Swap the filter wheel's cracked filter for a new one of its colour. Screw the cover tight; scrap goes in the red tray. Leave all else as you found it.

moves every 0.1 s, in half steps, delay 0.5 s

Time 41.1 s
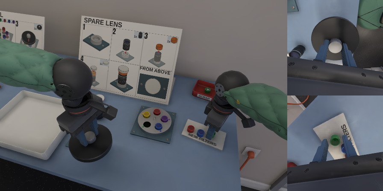C543 R563640354500600500437500422037e603557236 L464618332500600500446500416032e341533328

R499484498
R499468498
R495442498
R487424500e483476506
R460428503e473470517
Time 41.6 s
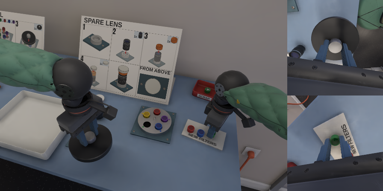C543 R563640354500600500437500422023e603557236 L464618332500600500446500416032e341533328

R432446505e466474531
R404470511e458480548
R388488515e454484557
R381498513e450488563
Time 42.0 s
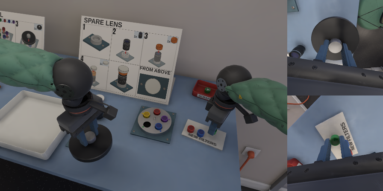C543 R563633354500600500437500422023e602555235 L464618332500600500446500416032e341533328

R379498514e445488563
R379496514e442490565
R384500512e444492564
R402518508e453502559
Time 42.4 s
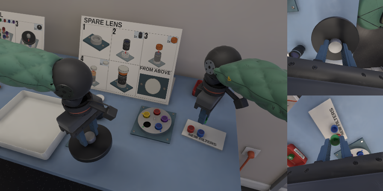C543 R549622356500600500437500422023e595548239 L464618332500600500446500416032e341533328

R430534506e466514551
R466536503e484520536
R490528498
R501514497
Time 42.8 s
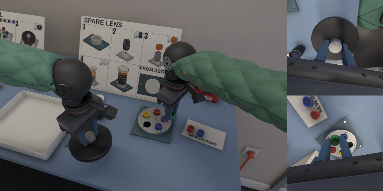C543 R522622359500600499437500422023e583543251 L464618332500600500446500416032e341533328

hold
hold
hold
hold
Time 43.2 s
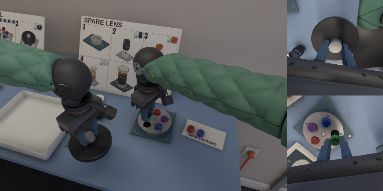C543 R506628361500600499437500422023e575542260 L464618332500600500446500416032e341533329

R503498497
R505498496
R504498494
R502496495
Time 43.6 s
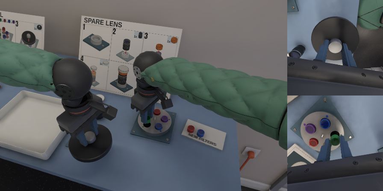C543 R506630361500600500437500422023e575543260 L464618332500600500446500416032e341533328

hold
hold
hold
R501508497
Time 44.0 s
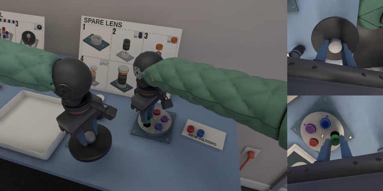C543 R506630361500600500437500422023e576543260 L464618332500600500446500416032e341533328

R499518498
R499522498
R499518498
R501512497
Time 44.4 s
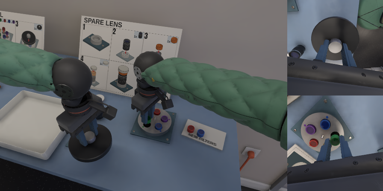C543 R506630361500600500437500422023e576543260 L464618332500600500446500416032e341533328

R501510497
R501506497
hold
hold
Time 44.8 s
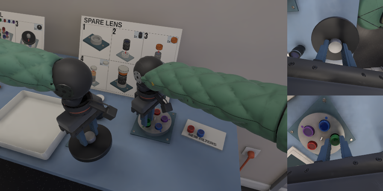C543 R506635361500600499437500422023e576545261 L464618332500600500446500416032e341533328

hold
hold
hold
R499496498
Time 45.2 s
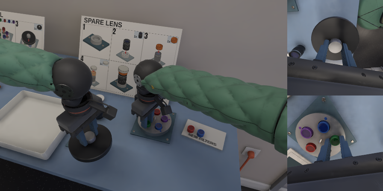C543 R506637361500600500437500422023e576546262 L464618332500600500446500416032e341533328

hold
hold
hold
R499496498500500500510
R499496498500500500509
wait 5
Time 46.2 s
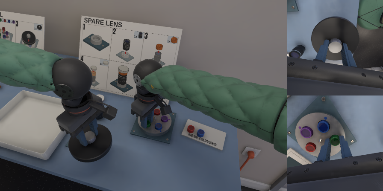C543 R506637361500600499437500422023e576546262 L464618332500600500446500416032e341533328

hold
R501486497
R503470497 L504496498
R507448497e497490493 L511496504
R520434500e499486487 L523496511
R552446507e515500484 L543496526500498500500
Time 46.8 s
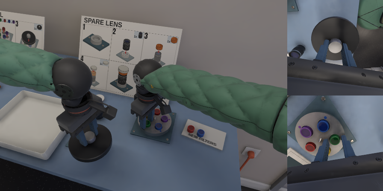C543 R506637362500600499437500422032e576546262 L464618332500600500446500416032e341533328

R583470512e531518486 L561496540500496500500
R605482517e537526485 L580498553500496500500
R611488517e535528486 L587498559500494500500
R611488515e534530488 L587496559502494499500
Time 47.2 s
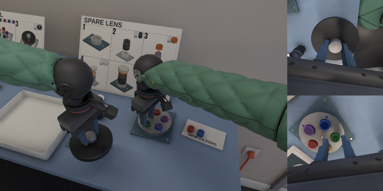C543 R506631361500600499437500422032e576544260 L465618333500600500446500416032e342533329

R611486517502500499500e533532491 L588494561502494499500
R611488517e529532495 L590494560502494499500
R609488516e522530501 L587498559502496499500
R599488514e519528502 L582498557502496499500
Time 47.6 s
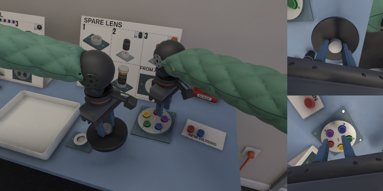C543 R523623364500600500437500422032e582544254 L478618342500600499448499414032e356531333

R583490512e513528509 L571502549502496499500
R556494507e507524515 L542514529
R535492504 L517524514501498497500
R512492501 L503524505
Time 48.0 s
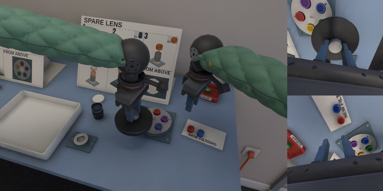C543 R547621369500600500437500422032e589549250 L497618356500600499453499412032e375532338

L498520501
L497510499
hold
hold
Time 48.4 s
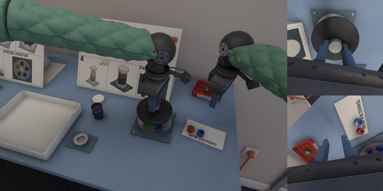C543 R566620372499600500437500422032e593553248 L513620366499600500455499411032e391535341

hold
hold
hold
R496496500
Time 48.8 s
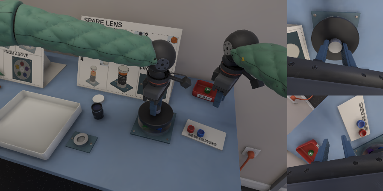C543 R568619372500600500437500422032e594553247 L513625367500600500455500411032e392537343

R494496501 L495496498
hold
L496496500
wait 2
L499504498
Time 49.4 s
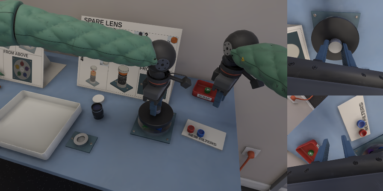C543 R568619372500600500437500422032e594553248 L513625367500600500455500411032e392537343

L499510498
R497498499 L497514499
L497512499
L497512499e519512509
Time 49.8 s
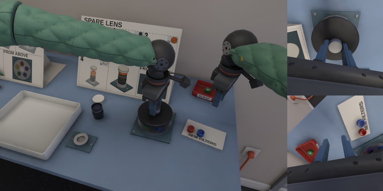C543 R567619372500600500437500422032e593553248 L513625367500600500455500411032e391537343

L499510498
L499508498
L497508499
L497504499
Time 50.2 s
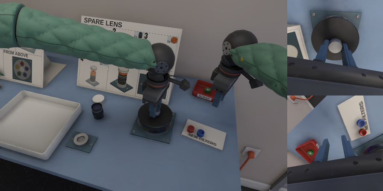C543 R567619373500600500437500422032e593553248 L513628367500600500455500411032e392538344

L497500499
L497498499500500500500
hold
L497498499500504500500
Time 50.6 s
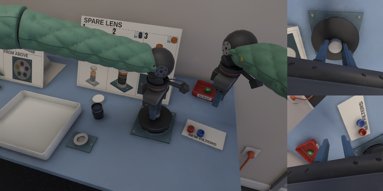C543 R567619372500600500437500422032e593553248 L513631367500600500455500411032e393538344

L497498499500526500500
L497498499500554500500e505536526
L497498499500584500500
L497498499500606500500e500556538
L497498497500610500500
L497498497500612500500e501558535
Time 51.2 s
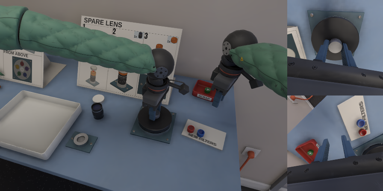C543 R567619372500600500437500422032e593553248 L513631367500600500454500411032e393539345

L497498497500614500500
L497498497500616500500e504556531
L497498497500612500500e506550526
L497498497500610500500
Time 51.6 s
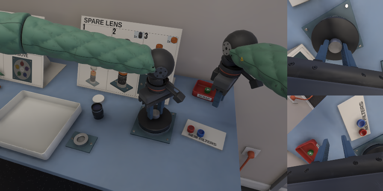C543 R568619373500600500437500422032e593553248 L513631367500600500412500453032e390546350

L495498498500610500500e506550523
L495498498500612500500
L495498498500608500500e509544520
L495498498500610500500
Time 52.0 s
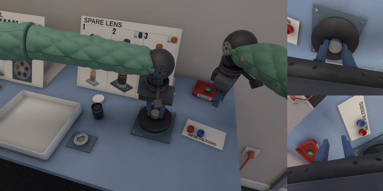C543 R568619372500600500437500422032e594553248 L513631367500600500407500536032e388556356

L495498498500610500500e510542517
L496498500500608500500
L496498500500610500500e509540515
L494498501500608500500
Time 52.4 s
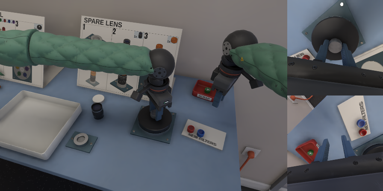C543 R568619372500600500437500422032e593553248 L513631367500600500465500594032e387565360

L494498501500608500500e510538513
L494498501500608500500
L496498500500610500500e510534511
L496498502500608500500
